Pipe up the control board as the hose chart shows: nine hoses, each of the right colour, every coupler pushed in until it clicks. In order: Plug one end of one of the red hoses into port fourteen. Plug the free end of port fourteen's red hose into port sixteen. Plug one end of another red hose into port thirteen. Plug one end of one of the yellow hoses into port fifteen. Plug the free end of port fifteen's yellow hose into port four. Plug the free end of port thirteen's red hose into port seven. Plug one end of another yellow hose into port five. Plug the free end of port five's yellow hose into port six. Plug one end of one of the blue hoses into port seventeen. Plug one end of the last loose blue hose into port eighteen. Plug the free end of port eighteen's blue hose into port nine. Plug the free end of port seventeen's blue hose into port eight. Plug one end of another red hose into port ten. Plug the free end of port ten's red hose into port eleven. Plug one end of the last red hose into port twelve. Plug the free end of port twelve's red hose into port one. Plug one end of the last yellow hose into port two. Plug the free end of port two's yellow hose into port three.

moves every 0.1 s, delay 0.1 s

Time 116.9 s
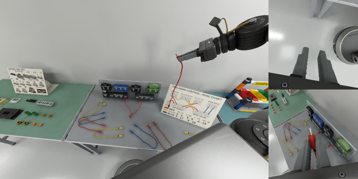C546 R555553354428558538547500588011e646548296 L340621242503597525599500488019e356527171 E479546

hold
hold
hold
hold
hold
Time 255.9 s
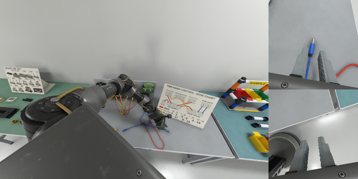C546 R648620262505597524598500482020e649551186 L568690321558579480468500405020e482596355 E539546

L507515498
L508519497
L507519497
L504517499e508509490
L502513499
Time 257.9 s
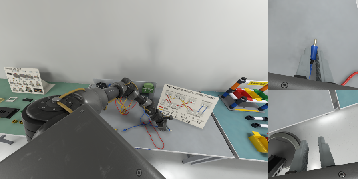C546 R648620262505597524598500482020e649552186 L572694322558579481469499405011e485600351 E539546

L498471517496486501500
L497476520495483501500
L497479523495481501500
L497482526495481500500
L498483527495481500500
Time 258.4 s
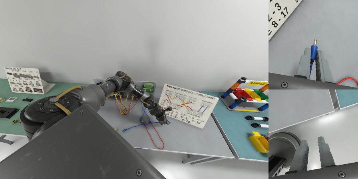C546 R648620262505597524598500482020e649552186 L570681331561578491496492400011e479593357 E539546

L497486528494481500500
L496487528494481499500e488494506
L494489527495482499500
L494489526495482498500
L492489525495481498500
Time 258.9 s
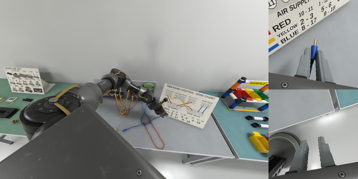C546 R648620262505597524598500482020e649552186 L568673346563577504528482406011e472590360 E539546

L490489523495481498500
L488489521496482498500
L487489521496481497500e485497503
L486489519496481497500
L484489519496481496500
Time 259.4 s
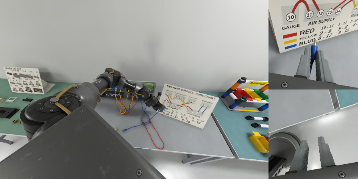C546 R648620262505597524598500482020e649552186 L563668357563576519557473423011e464589362 E539546

L482490517496482496500
L481489517496482496500
L478488517497481496500
L477489515497481496500e481497502
L476490515497481495500e482497501
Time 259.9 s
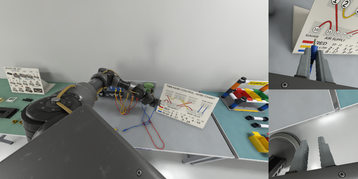C546 R648620262505597524598500482020e649552186 L553662366559573535577463447011e454589362 E539546

L477490516498481495500
L478492516498482495500
L480494517498482495500
L484496519499482495500
L487499520499483496500
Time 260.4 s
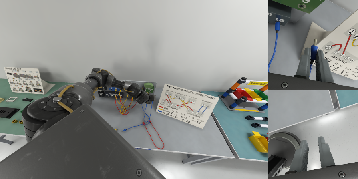C546 R648620262505597524598500482020e649552186 L541658375551570550586454476011e445589362 E539546

L492502521499486497500e501503499
L496505522500490497500e503501500
L501508522
L504509518
L503506510500500500500
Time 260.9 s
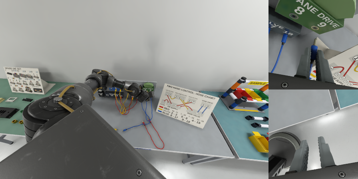C546 R648620262505597524598500482020e649552186 L539660386545568558586450493011e445590362 E539546

hold
hold
hold
hold
hold
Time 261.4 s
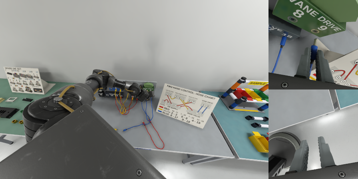C546 R648620262505597524598500482020e649551186 L540661387545568558586450492011e446591362 E539546

L498500505499500500500
L496500508
L497500509
L499500507
L501500506
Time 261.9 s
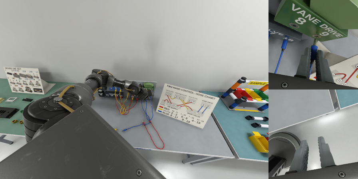C546 R648620262505597524598500482020e649552186 L538661390545568558586450493011e445590362 E539546

L502501505
L501501506
L500500506
L500500506
hold
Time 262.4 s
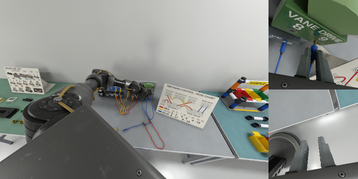C546 R648620262505597524598500482020e649552186 L539662393545569557586450493011e445590362 E539546

hold
hold
L500500508
L501500513501499500500
L501501516
L501501516502499500500e505498501
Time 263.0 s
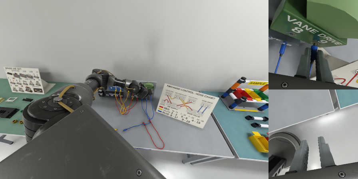C546 R648620262505597524598500482020e649552186 L539662394545569557586450493011e446590362 E539546

L501501516e504497501
L501501512502498500500e503498501
L500500506501498499500
L499500500500499500500
L499500499
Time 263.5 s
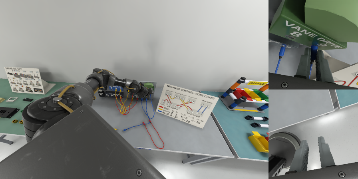C546 R648620262505597524598500482020e649552187 L539662396545569557586450493011e446590363 E539546

hold
L499500499
hold
hold
L499500499500500500510
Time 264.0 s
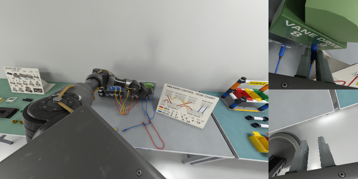C546 R648620262505597524598500482020e649552186 L539662395545569558586450493011e446590362 E539546

L499500499500500500509
hold
hold
L498496498
L493488496
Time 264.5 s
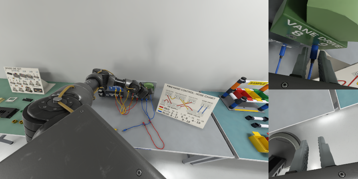C546 R648620262505597524598500482020e649552186 L539662395544569558586450493020e446590362 E539546

L486480493500501500500
L480474490499503501500
L474472490498507503500e472476504
L471472491497512505500e468471503
L468475491497515507500e466469501
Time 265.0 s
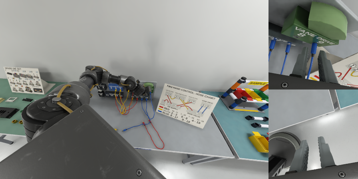C546 R648620262505597524598500482020e649552186 L531651391546570555587451489020e436583363 E539546

L468478492496517508500
L468482494496518509500
L469484496497518509500
L469485496498518510500
L469486496498518510500
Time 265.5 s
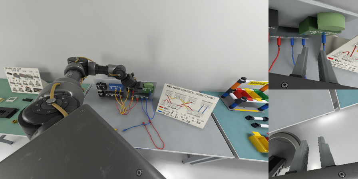C546 R648620262505597524598500482020e649552186 L515641387549579537586462466020e420569362 E539546

L470486496498518510500
L470487496498518510500
L470486496499518510500
L470486497500518510500
L469486496501518510500
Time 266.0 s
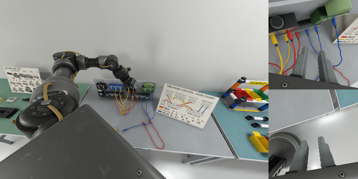C546 R648620262505597524598500482020e649552186 L500633385544587520577475441020e410561359 E539546

L469486496501517510500
L469486496501517510500
L469486497502517510500
L471487497503517510500
L473487497503516510500
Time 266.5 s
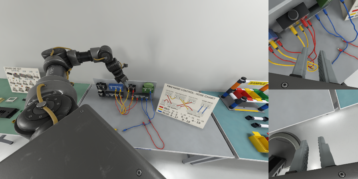C546 R648620262505597524598500482020e649552186 L484626383533594511558489419020e404556356 E539546

L477488497503514508500
L481489497502511506500
L487492498502507504500
L493496499
L498499500500501501500
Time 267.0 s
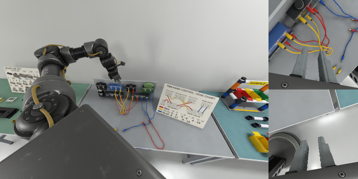C546 R648620262505597524598500482020e649552186 L472620382524597509539499408020e400553354 E539546

hold
hold
hold
hold
B500500503
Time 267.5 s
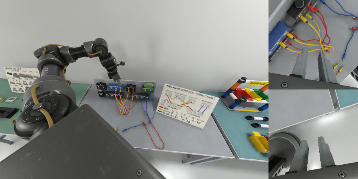C546 R648620262505597524598500482020e649551186 L472620382523597509538500408020e400553354 E539546

B500500513
B500500528
R499500502 L498501500 B500500543
L497501501 B500500554
R498499502 L497501501 B500500563
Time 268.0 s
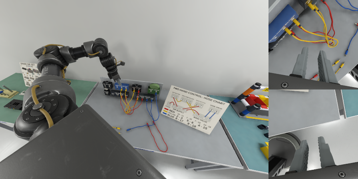C546 R648620262504597524598500482020e648552183 L472620382523597509539500408020e403553356 E539546

R498499501 L498500500 B500500568
B500500571
B500500571
B500500568
B500500561
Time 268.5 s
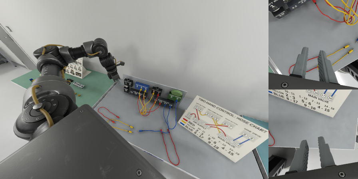C546 R648620262505597524598500482020e648552182 L471620381523597509539500408020e404553356 E539546

B500500551
B500500539
R501500498 L502499499 B500500525
B500500511
R502500497 L503499499
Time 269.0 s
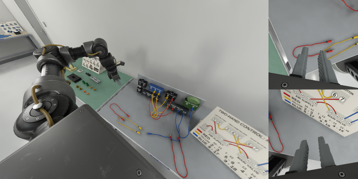C546 R648620262505597524598499482020e649551185 L472620381523597509538499408020e401553353 E539546

hold
hold
hold
hold
R491503504501498500500e499498503
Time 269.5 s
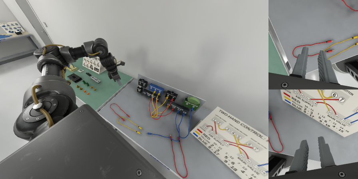C546 R648620262505597524598500482020e649551186 L472620382523597509539500408020e401553354 E539546

R483508508501495500500e501496505
R476512511502491500500e501494506
R471514514503487500500e501499508
R464518517505484500500e501506509
R459522519505483500500
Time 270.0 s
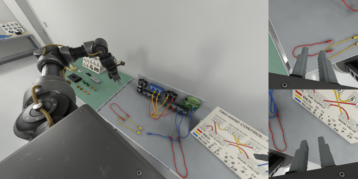C546 R637625267501596528600500497020e649550189 L472620382523597509539500408020e401553354 E539546

R456525520505483500500
R454525521505482501500
R454525522505483502500
R454525522505483502500
R454525521505483502500
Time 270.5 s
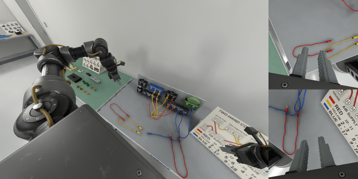C546 R614638278490593535596500527020e649559199 L472620382523597509539500408020e401553354 E539546

R454525521505483502500
R454525521505483502500
R454525521504482502500
R453526521504482503500
R454526522504482503500
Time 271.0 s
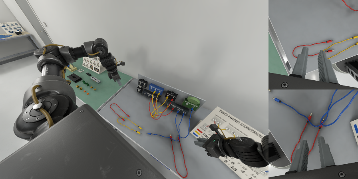C546 R590651289475590536583500556020e645573214 L472620382523597509539500408020e401553354 E539546

R455526521504482503500
R455525521504482504500e481523531
R455525520504483504500e478522532
R454526520503484504500e475522533
R454527520503483504500
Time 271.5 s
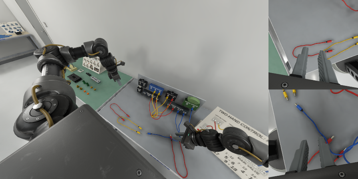C546 R567665300459585532561500579020e635586231 L472620382523597509539500408020e401553354 E539546

R456527521503483504500
R457528519503483504500
R460528518502483504500
R465528515502484504500
R472527513501487503500
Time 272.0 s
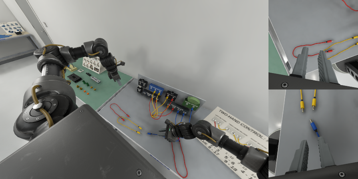C546 R544679310444581520534500594020e618597248 L472620381523597509539500408020e401553354 E539546

R479526509501492502500
R486523506
R493515502
hold
hold
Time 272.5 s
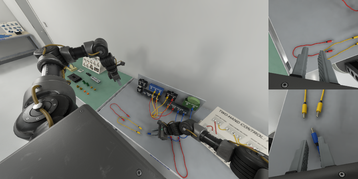C546 R536690313440579515524500597020e605604256 L472620381523597509539500408020e401553354 E539546

hold
hold
R496506502500496500500
R493513504500492500500
R491517504500491500500
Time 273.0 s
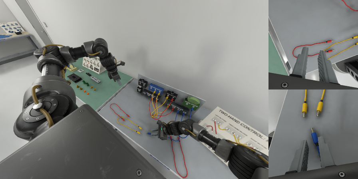C546 R535692314440579513521500598020e603604257 L472620382523597509539500408020e400553354 E539546

R493518503500493500500
R495518501500496500500
R497516500
R498511500
R499505500
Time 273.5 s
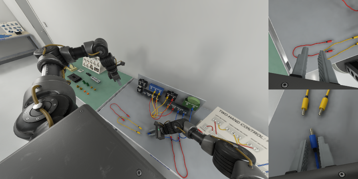C546 R532700315439579507512500599020e592607262 L472620381523597509539500408020e401553354 E539546

R500502500
hold
hold
R500500500500500500480
hold
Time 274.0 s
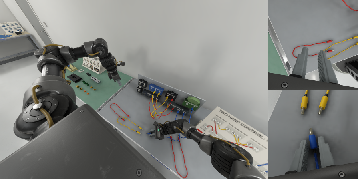C546 R532701315439579508512500599021e591607262 L472620381523597509539500408020e401553354 E539546

hold
hold
hold
hold
R501491500
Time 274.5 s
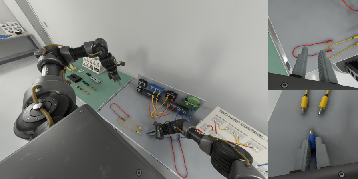C546 R532701315439579508512500599011e591607262 L472620381523597509539500408020e401553354 E539546

R502481501
R505473502500502500500e522484500
R507470502500504500500
R511471504500510500500
R514473505500515500500
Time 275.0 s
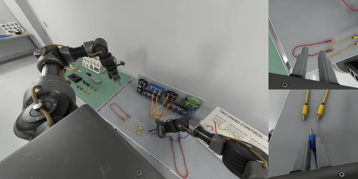C546 R534690316440579511517500599011e599602261 L472620381523597509539499408020e401553353 E539546

R517477506500518501500
R519479507500519501500
R520482508500519500500
R520484508500520500500
R521487509500520500500
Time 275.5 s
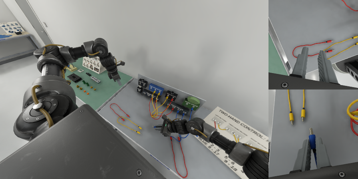C546 R543679320446579529548500588011e612600252 L472620382523597509539500408020e400553354 E539546

R523488509500520500500
R523488510500519500500
R523489509500519500500
R522490509501519500500e509499490
R522490508501520500500
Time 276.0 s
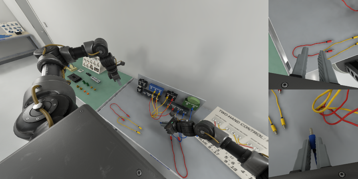C546 R555673324460579546575500566011e618601244 L472620382523597509539500408020e401553354 E539546

R522489509500520500500
R522489509500520500500
R522490509500520500500
R521490508500519500500
R522490508500520500500
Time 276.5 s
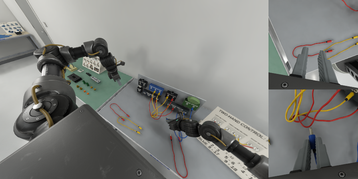C546 R567667329478579557594500535011e621601241 L472620382523597509539500408020e401553354 E539546

R522489509500520499500
R522489509500520499500e499496505
R523489510500520500500
R523489509500519500500
R523489509500520500500
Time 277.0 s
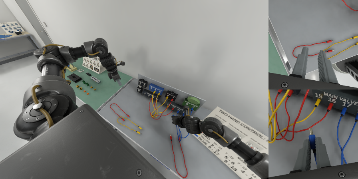C546 R578662334500579561600500500011e621600242 L472620382523597509539500408020e401553354 E539546

R524490510500520499500
R523492511500520499500
R523493512500520500500
R523495512500520500500e488498515
R523498513500519500500e486497517
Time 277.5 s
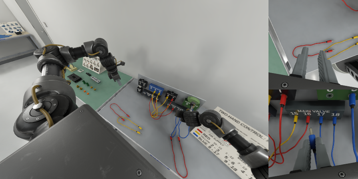C546 R590658339521579558594500465011e617600247 L472620382523597509539500408020e401553354 E539546

R521500515500517499500
R521504516500514499500
R520506517500510500500
R517509516
R513510514
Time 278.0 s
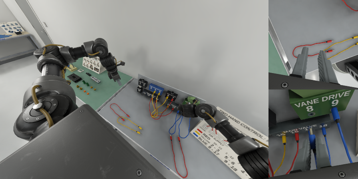C546 R601659347535579550582500443011e610599255 L472620381523597509539500408020e401553354 E539546

R507507509
R503502503
hold
hold
hold
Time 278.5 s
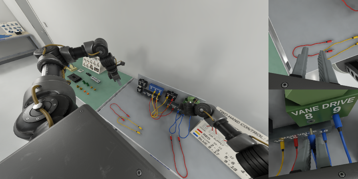C546 R604662351535579551582500443011e609598257 L472620382523597509539500408020e401553354 E539546

hold
R503499501
R506498503
R507498505
R505500505
R504501504
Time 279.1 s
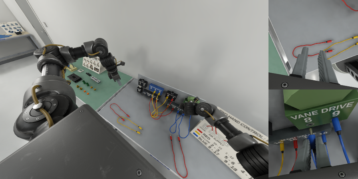C546 R606661352535579550582500443011e609597257 L472620382523597509539500408020e401553354 E539546

R503500504
R504499505
R504499505
R503499504501500499500
hold
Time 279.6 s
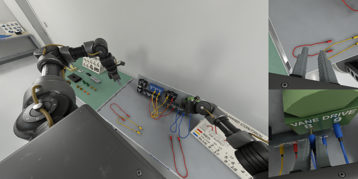C546 R607662354534579550583500444011e608596259 L472620382523597509539500408020e401553354 E539546

hold
R505499506
R507499510e497493506
R509500511502500499500e497493507
R509500511
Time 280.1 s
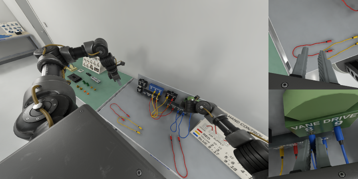C546 R608662356535579550583500444011e607595261 L472620382523597509539500408020e401553354 E539546

R508500511 L501501502
R506500508502501499500
R503499503
R500499499501501500500
R499499498
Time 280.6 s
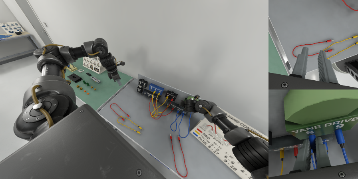C546 R609662357535578551583500444011e607594262 L472620382523597509539500408020e401553354 E539546

R499499497500500500500
hold
hold
L500500499
R499499498500500500510 L501503498500502500500
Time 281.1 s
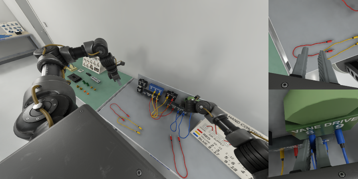C546 R609662356535578551583500444011e607594260 L472620381523597509539499408020e400553353 E539546

R499499498500500500509 L502507495501505499500
R499495496 L502513493501508498500
R498487494 L502518492501511497500
R499480490 L504523491501514497500
R502474485499500501500 L505528490501516496500
